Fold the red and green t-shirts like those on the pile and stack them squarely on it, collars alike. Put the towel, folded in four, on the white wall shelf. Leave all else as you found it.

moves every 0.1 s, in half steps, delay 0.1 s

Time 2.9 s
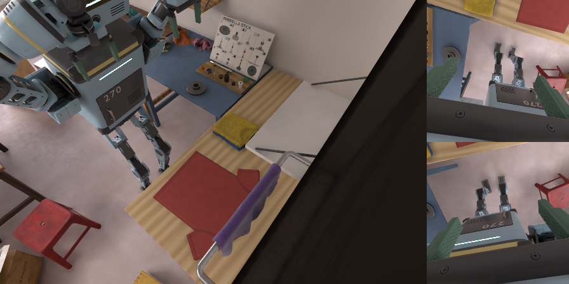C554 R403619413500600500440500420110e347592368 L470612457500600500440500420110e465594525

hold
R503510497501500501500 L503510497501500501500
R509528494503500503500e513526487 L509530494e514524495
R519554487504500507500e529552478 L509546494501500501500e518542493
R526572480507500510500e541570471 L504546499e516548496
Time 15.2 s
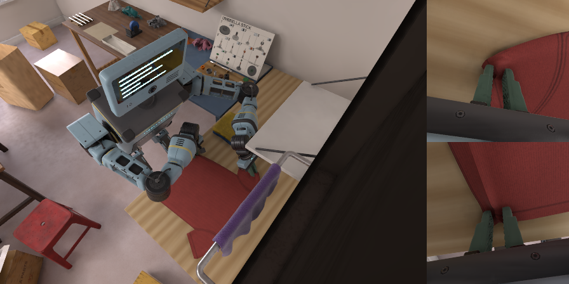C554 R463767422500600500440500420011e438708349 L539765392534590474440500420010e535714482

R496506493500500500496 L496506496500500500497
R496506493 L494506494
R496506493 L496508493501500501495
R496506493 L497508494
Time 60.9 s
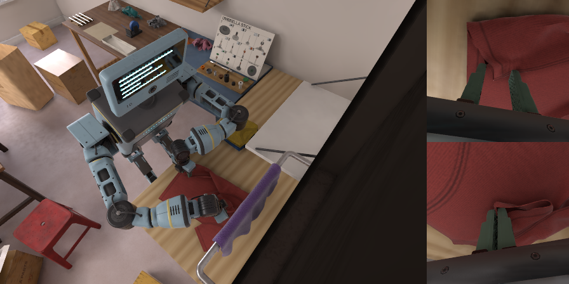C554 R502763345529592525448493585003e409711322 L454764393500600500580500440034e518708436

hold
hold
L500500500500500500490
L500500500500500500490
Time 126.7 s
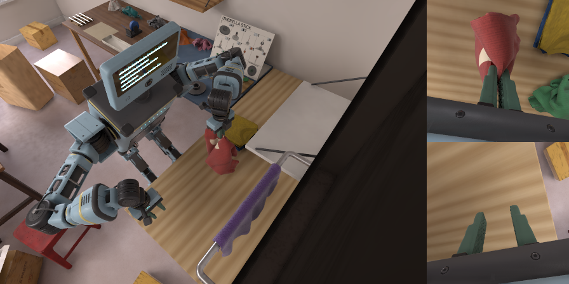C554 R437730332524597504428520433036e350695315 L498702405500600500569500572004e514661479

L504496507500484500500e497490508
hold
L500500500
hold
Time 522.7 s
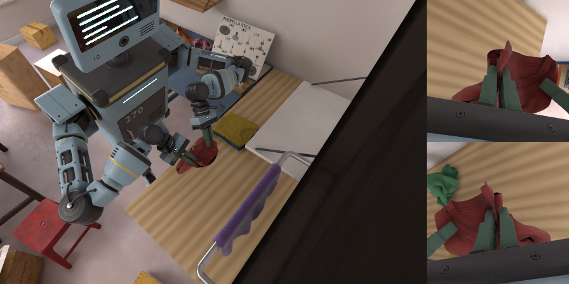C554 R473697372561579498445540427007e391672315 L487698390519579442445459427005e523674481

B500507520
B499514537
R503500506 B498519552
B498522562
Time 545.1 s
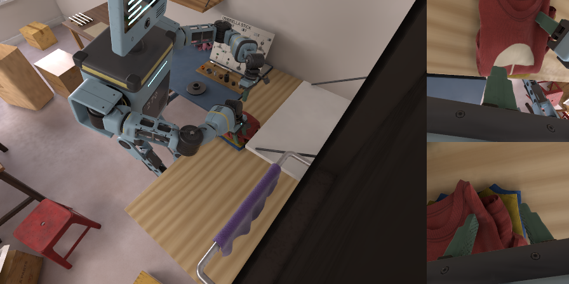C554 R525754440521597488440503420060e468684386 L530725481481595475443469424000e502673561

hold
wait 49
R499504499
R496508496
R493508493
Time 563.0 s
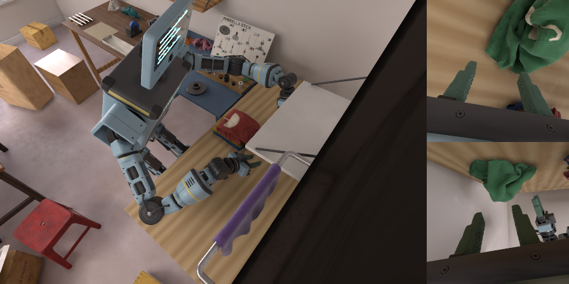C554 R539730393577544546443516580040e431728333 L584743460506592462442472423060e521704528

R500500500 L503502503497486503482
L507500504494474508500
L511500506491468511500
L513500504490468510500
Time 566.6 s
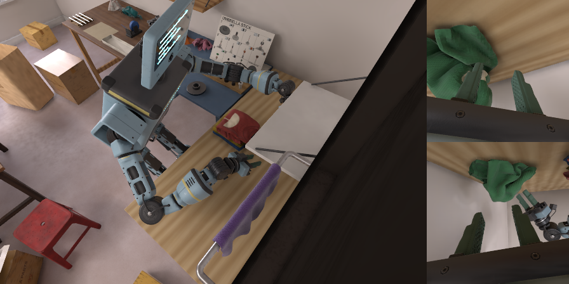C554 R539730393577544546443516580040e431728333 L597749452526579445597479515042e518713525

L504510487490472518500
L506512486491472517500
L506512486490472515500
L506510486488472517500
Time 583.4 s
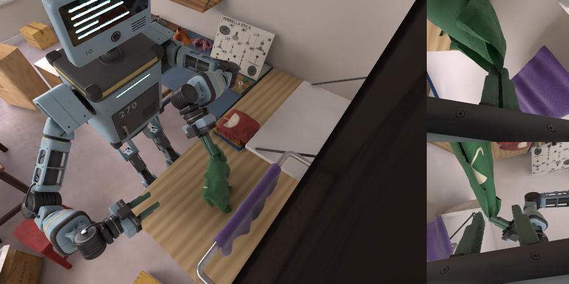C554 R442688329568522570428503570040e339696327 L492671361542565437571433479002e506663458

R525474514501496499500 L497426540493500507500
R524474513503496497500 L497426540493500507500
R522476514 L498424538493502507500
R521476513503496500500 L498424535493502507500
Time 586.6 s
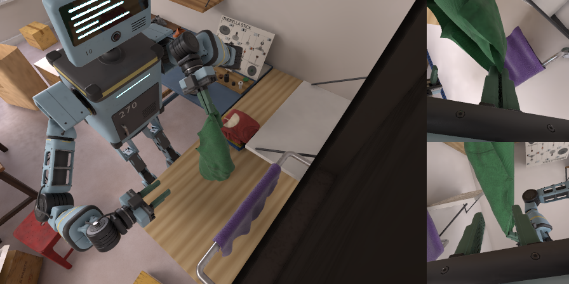C554 R452677336564518575424501565040e352695325 L491637379535562430578439485002e510648467

hold
hold
hold
hold
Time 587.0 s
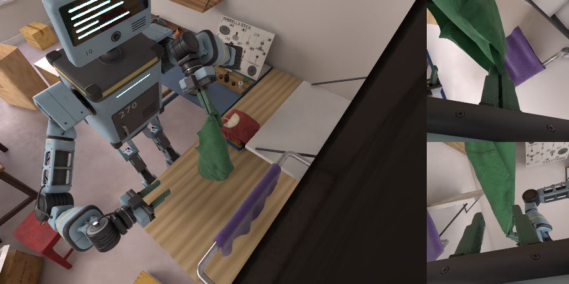C554 R452677336564518575424501565040e352695325 L491637379535562430578439485002e510648467

hold
hold
hold
hold
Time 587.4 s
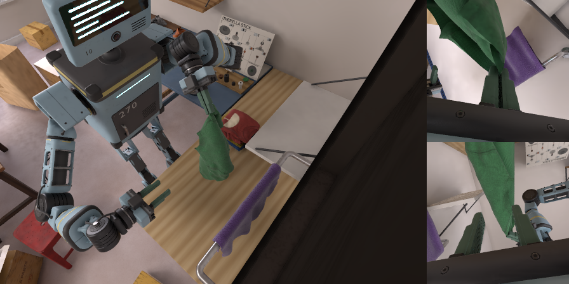C554 R452677336564518575424501565040e352695325 L491637379535562430578439485002e510648467

hold
hold
hold
hold
Re492488494
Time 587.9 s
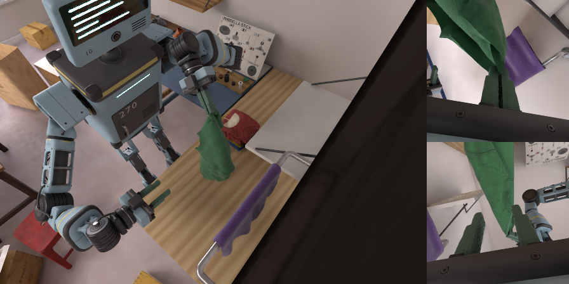C554 R452677336564518575424501565040e352695325 L491637379535562430578439485002e510648467

Re483472486
R500498500e479462484
Re479460484
Re480460486 L500498500
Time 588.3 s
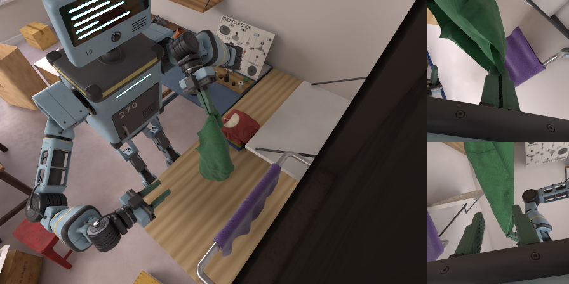C554 R453677336564518575424501565040e349690322 L490637379535562430578439485002e510648467

Re485462487
Re486462489
Re487462490
R500500500e489464491
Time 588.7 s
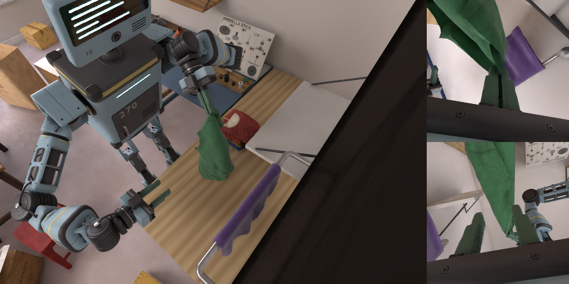C554 R453677336564518575424501565040e345682320 L491637379535562430578439485002e510648467

Re490464493
Re493468493
Re494468494
Re494468494
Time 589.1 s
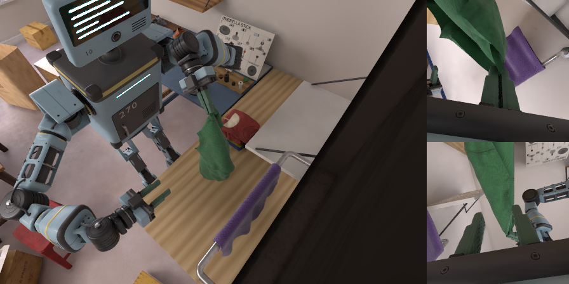C554 R453677336564518575424501565040e344674318 L491637379535562430578439485002e510648467

Re496468496
Re497472497
R500498500499502499496e497470497
R498508513500510500500e479482501
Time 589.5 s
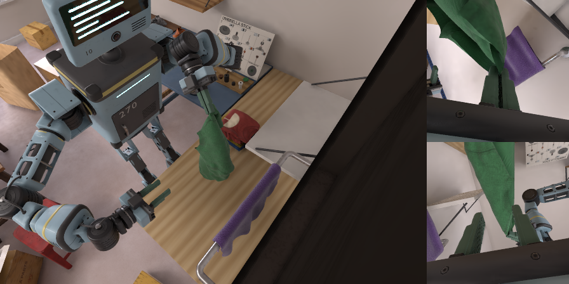C554 R453677336564518574424501565040e343668317 L490637379535562430578439485002e510648467

R497518528501522499500e456496507
R495524535501528499500e446502511
R495524535501528499500e450502512
R498526535501530499500e459502512
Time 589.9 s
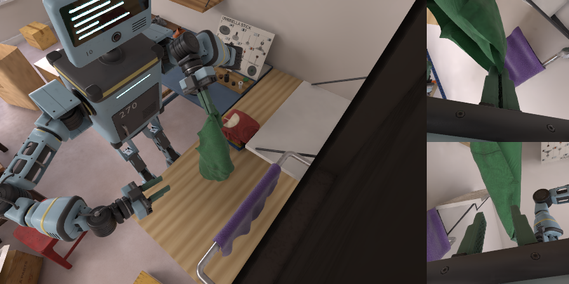C554 R452681342576517563436501577036e335666318 L491637379535562430578439485002e510648467

R502528537501530499500e466502511
R504528535501530499500
R505524534503530497500
R507526533501530499500
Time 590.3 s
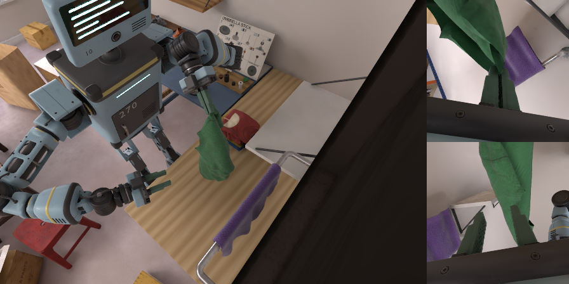C554 R452686348587516547452501588036e328666320 L491637379535562430578439485002e510648467

R510526533501528499500
R512526533501528499500
R514528531501530499500
R517528531499530499500
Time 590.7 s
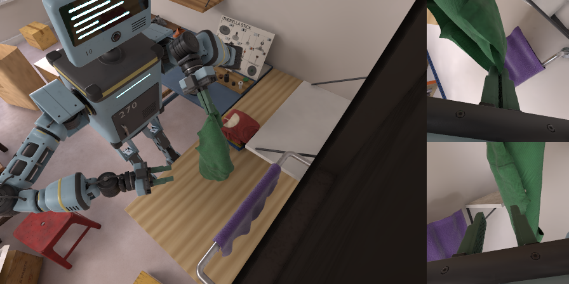C554 R454692357596514525475500597036e328671321 L491637379535562430578439485002e510648467

R517528531500530500500
R518528533500530500500
R518528533500530500500
R521528533500530500500
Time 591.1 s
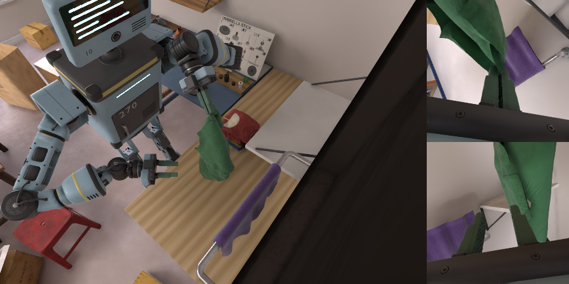C554 R458699364599514503497500600036e337680321 L491637379535562430578439485002e510648467

R521528533500530500500
R524526533500530500500
R529526533500532500500
R542526526500532500500
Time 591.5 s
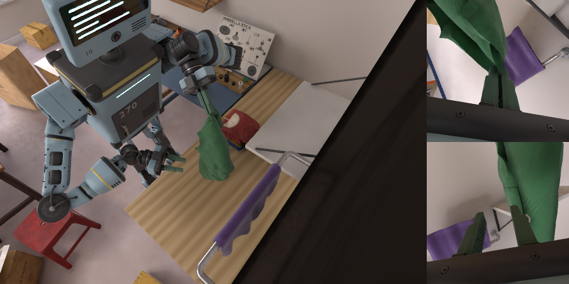C554 R462704371597514481519500598036e353696325 L491637379535562430578439485002e510648467

R555524519500530500500
R541516510500520500500
R516506504
hold
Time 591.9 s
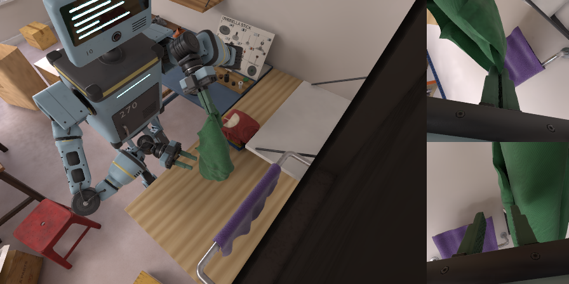C554 R471709375592514464536500593036e371709335 L491637379535562430578439485002e510648467

hold
hold
hold
hold
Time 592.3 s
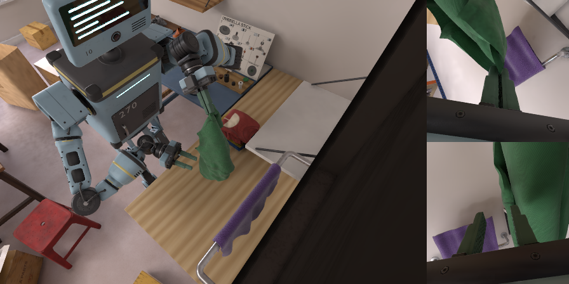C554 R471709375592514465536500593036e371709335 L491637379535562430578439485002e510648467

hold
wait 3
R499484504500498500500
R494468508500496500500
R496464510500496500500
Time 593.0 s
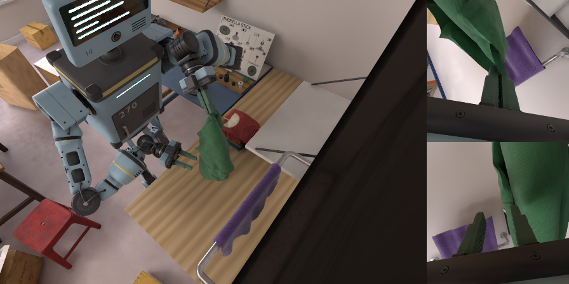C554 R471707375593514465535500594036e371708335 L491637379535562430578439485002e510648467

R498468510500496500500
R503470509500496500500
R504472507500496500500
R508474506500496500500
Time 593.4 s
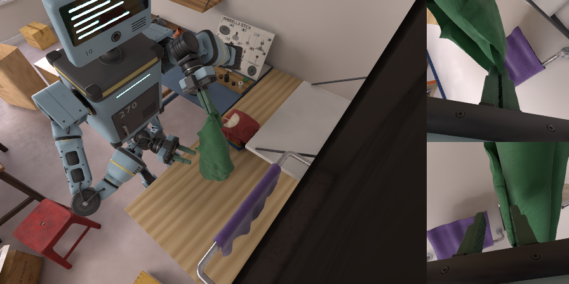C554 R470700377594514468532500595036e373706334 L491637379535562430578439485002e510648467

R514476503
R521478499
R528484495
R531492492
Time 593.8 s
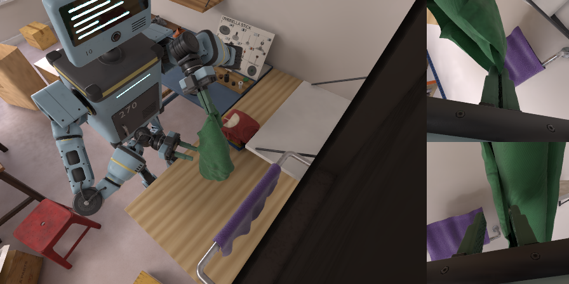C554 R473695378594514470530500595036e377704333 L491637379535562430578439485002e510648467

R530498490
R528506489
R526510489
R516508493
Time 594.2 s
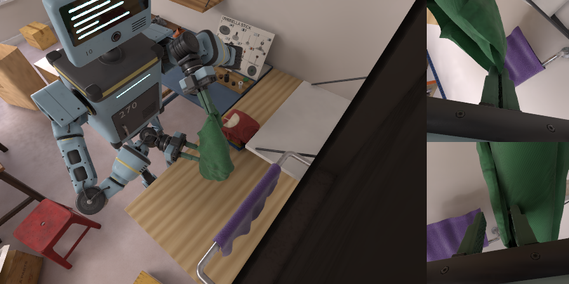C554 R480694376594514470531500595036e381702334 L491637379535562430578439485002e510648467

hold
hold
R500500500
hold
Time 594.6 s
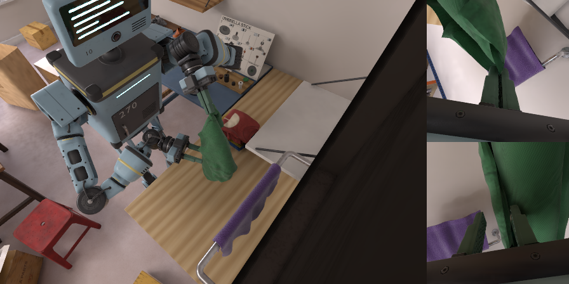C554 R482695375594514470530500595036e381702334 L491637379535562430578439485002e510648467

hold
hold
hold
hold
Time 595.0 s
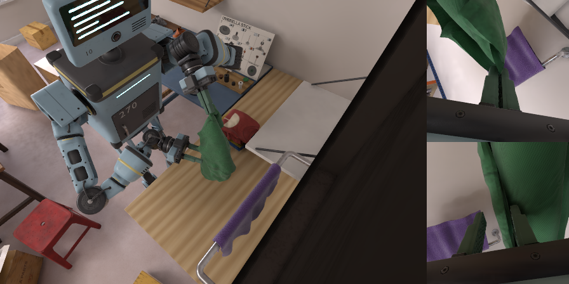C554 R482695375594514470530500595036e381702334 L491637379535562430578439485002e510648467

hold
hold
hold
hold
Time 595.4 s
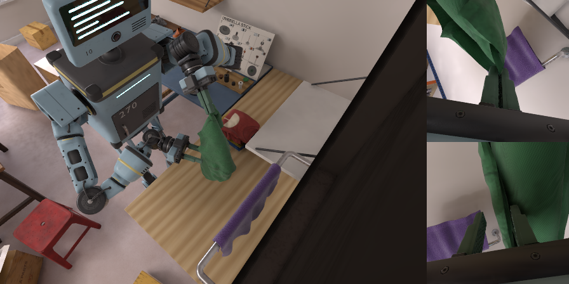C554 R482695375594514470530500595036e381702334 L491637379535562430578439485002e510648467

hold
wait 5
R506514497
R513526493
R514532492
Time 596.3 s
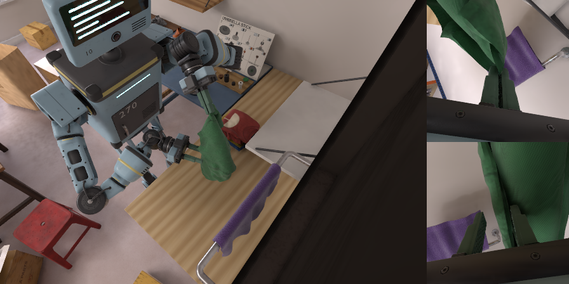C554 R483696375594514470531500595036e381703334 L491637379535562430578439485002e510648467

R514532492
R514534492
R514532492
R513532490
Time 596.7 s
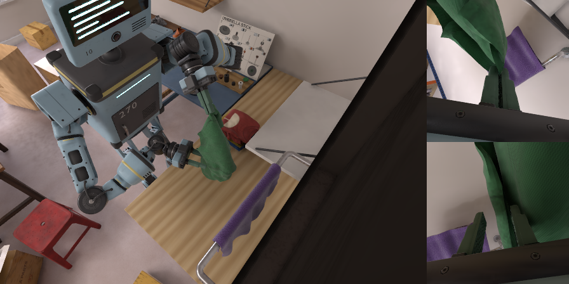C554 R486703373594514470531500595036e380705335 L491637379535562430578439485002e510648467

R513532490
R514532492
R513528493
R507518496
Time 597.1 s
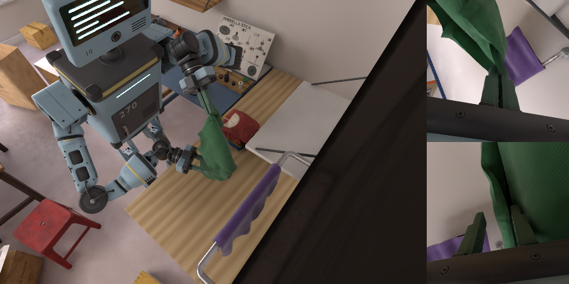C554 R489710371594514470531500595036e379707337 L491637379535562430578439485002e510648467

hold
R500502500
hold
hold
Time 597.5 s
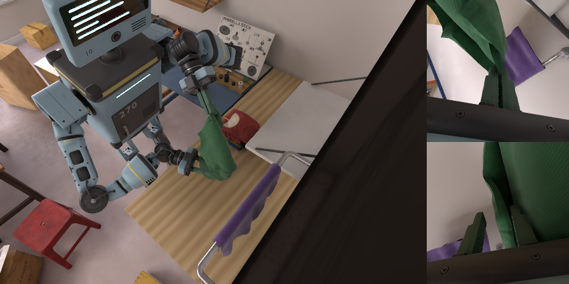C554 R490713370594514470531500595036e379708337 L491637379535562430578439485002e510648467

hold
R501500501500500500494
R504504501
R507508504499500501484
R508510506
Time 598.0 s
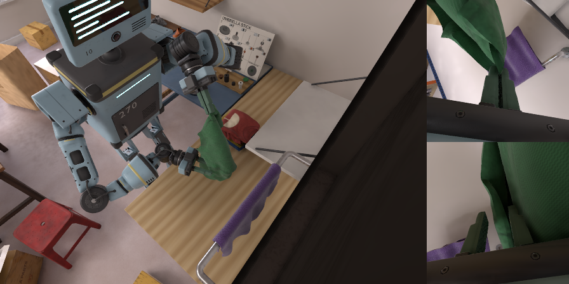C554 R491713370594514470531500595023e379708337 L491637379535562430578439485002e510648467

R508508503
R504504501
hold
R500500500500500500490
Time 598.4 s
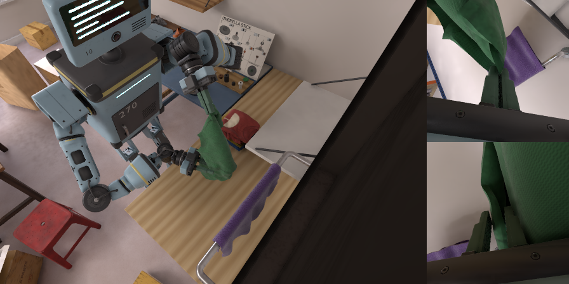C554 R492715371594514470531501595020e381708338 L491637379535562430578439485002e510648467

hold
hold
hold
hold
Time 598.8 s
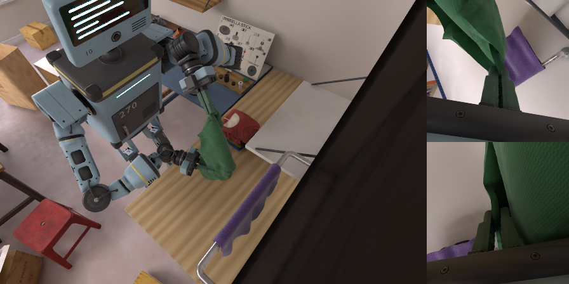C554 R492715371594514470531501595010e381708338 L491637379535562430578439485002e510648467

hold
hold
hold
hold
hold
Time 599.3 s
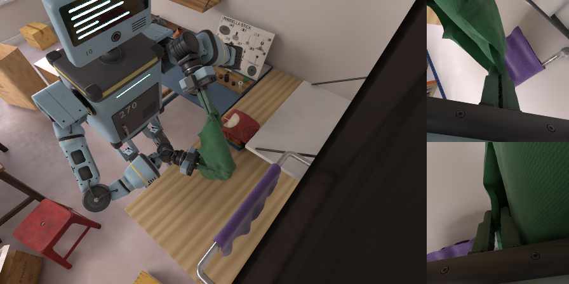C554 R492715371594514470531501595010e381708338 L491637379535562430578439485002e510648467

hold
hold
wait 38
R500500500500500500495
R500500500500500500495
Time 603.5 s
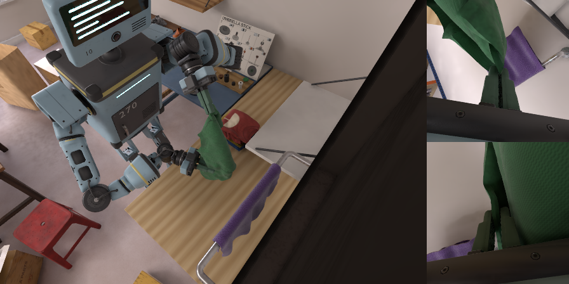C554 R492715371594514470531501595010e381708338 L491637379535562430578439485002e510648467

hold
hold
hold
hold
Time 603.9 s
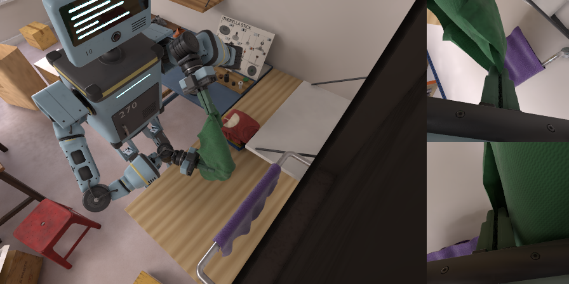C554 R492715371594514470531501595003e381708338 L491637379535562430578439485002e510648467

hold
hold
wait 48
R494498494501486501500 L503500500
R490496487501472501500
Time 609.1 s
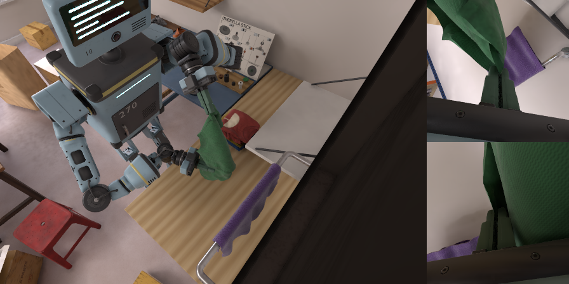C554 R492715371595514471529501596003e381708338 L491637379535562430578439485002e510648467

R485494479500466500500 L503500500501498499500
R482490479501464501500 L503500500
R480486477501464501500 L504500499500500497500
R478484474500466503500 L504500499500500497500
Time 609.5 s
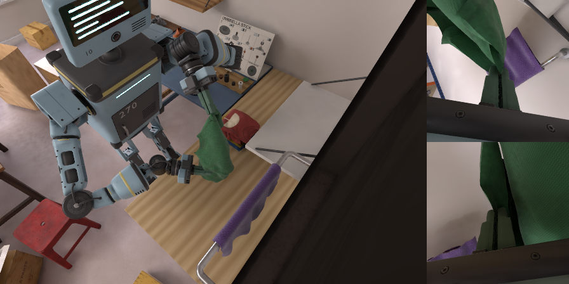C554 R489713367599515495505500600003e371700329 L491637379536562430578439485002e510648467

R478484471500466503500 L503502500
R476482470500466500500 L503500500500498497500
R475480469500466500500 L504500501
R474478467500466503500 L504500501500498497500
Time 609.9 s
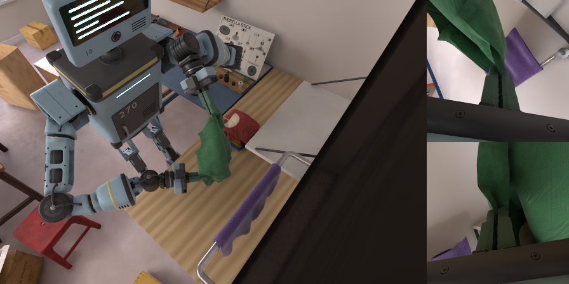C554 R484710361597516520480500598003e361689322 L492637379537562431577437485002e510648467

R471474461497466508500 L504502501501500496500
R467470457494466511500 L504502499501500496500
R464462451494468511500 L504502499501498496500
R460458447493468513500 L503504500501498496500
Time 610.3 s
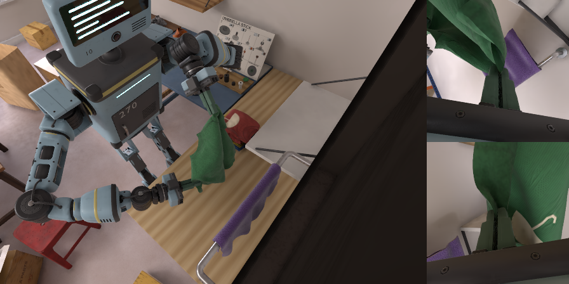C554 R478704353589521540459501591003e356673317 L493637379539561431575436485002e510648468

R458456449493468513500 L503504500501498496500
R461454451493470513500 L504504499501498496500
R467456457487482510500 L504504499503498494500
R471456461480496508500 L506504500503500494500
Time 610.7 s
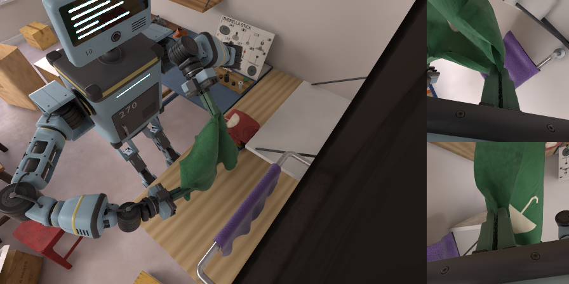C554 R469694341574533558438501578003e353660315 L494639378542561433573433486002e510647467

R471456464474508505500 L504506501501500493500
R472454466473514504500 L504508501501498493500
R475454469472516502500 L506510500501498493500
R478452469470518504500 L507512499501498493500
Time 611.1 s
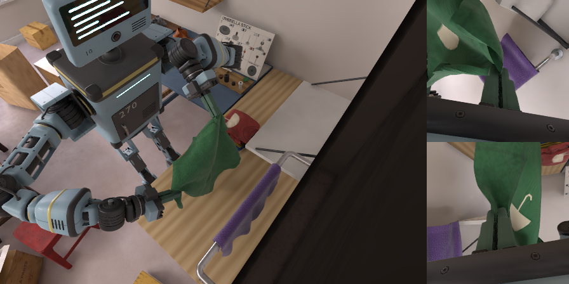C554 R463684333576545546443514581003e346650316 L495640378546560434570430485002e510647468

R479454470470518504500e466446514 L507514499503498494500
R480454474470518504500 L506512500503498494500
R482456479470516504500 L504512499501498493500
R485456479469514502500e477474511 L506512497501498493500
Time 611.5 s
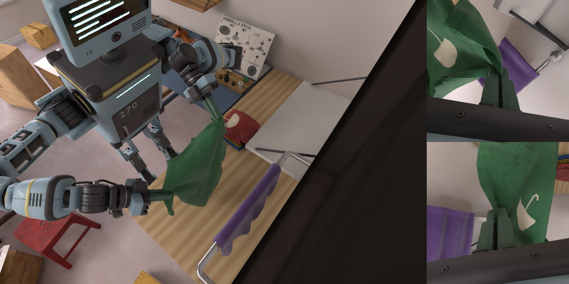C554 R458674327580555525453531583003e338639319 L496643378549559436567427485002e510648468

R486458480469514502500e486484508 L507514496503498494500
R487458481469514502500e484488507 L507516496503500494500
R487460484469512502500e490486507 L506518497500500494500
R487462487469512502500e496492504 L506518497500498494500
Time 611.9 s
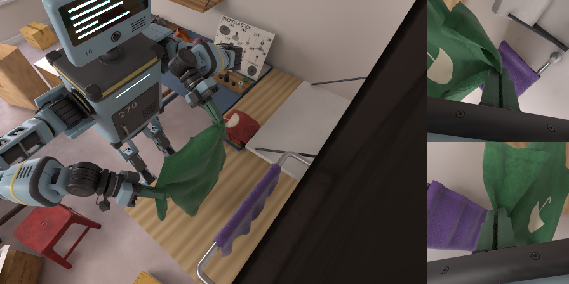C554 R455665323580560503460549578003e334634321 L498646377552557437564425484002e510649468

R489460489469514502500e494494503 L506518497501498496500
R489462489466514502500e501494501 L506518494503500494500
R490464493467512504500 L507522496503500494500
R493464496470512501500 L507516496
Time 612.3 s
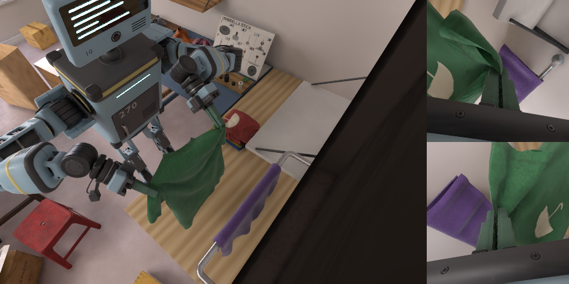C554 R453656321578559481466566567003e333633322 L499650376555556438561422484002e510651468

R496478496482508501500 L504514499500498497500
hold
hold
hold
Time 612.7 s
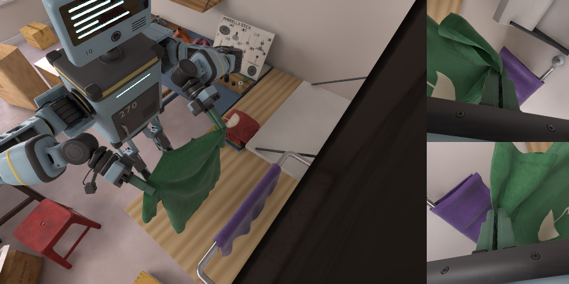C554 R452652320577557471468573561003e334630322 L500652376556555438560422484002e510652468

hold
hold
hold
hold
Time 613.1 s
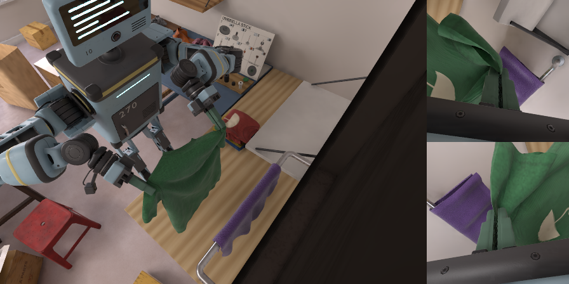C554 R452653320577557472468573561003e334630322 L500652376556555438560422484002e510652468

hold
hold
hold
hold
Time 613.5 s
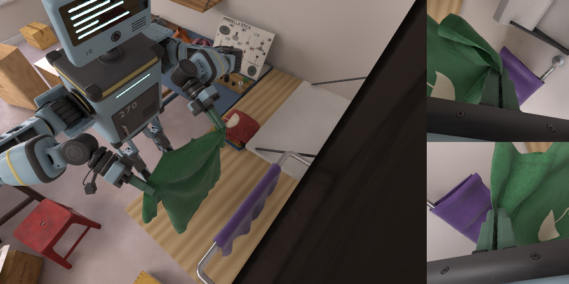C554 R452653320577557472468573561003e334630322 L500652376556555438560422484002e510652468

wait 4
R506506480499504499500 L513506473503504497500
R516512459497506497500 L525514448504506493500
R522520451499508496500 L530520440506506492500
R523520452499508496500 L530520442504506490500
